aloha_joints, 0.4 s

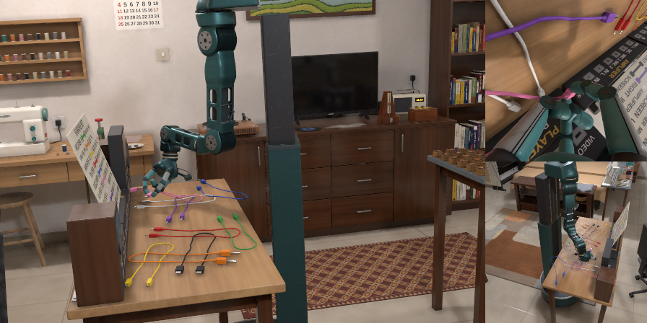R joints 40 -2 102 9 -99 -98, 381 -99 59, 40 65 -65, 33 56 76, 25, tips 0 30 107, 15 9 151, -13 8 149. Torso joints 767. Base. Camera -52 1838 628, 5 -97 -23, -100 -4 -5
[0.705, -0.042, 1.772, 0.160, -1.721, -1.713, 0.17, 0.000, 0.030, 0.107, 0.015, 0.009, 0.151, -0.013, 0.008, 0.149, 0.767, 0.000, 0.000, 0.000]

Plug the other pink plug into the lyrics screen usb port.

[0.797, -0.083, 1.925, 0.217, -1.770, -1.354, 0.07, 0.000, 0.029, 0.106, -0.003, -0.002, 0.139, 0.004, -0.002, 0.138, 0.767, 0.000, 0.000, 0.000]
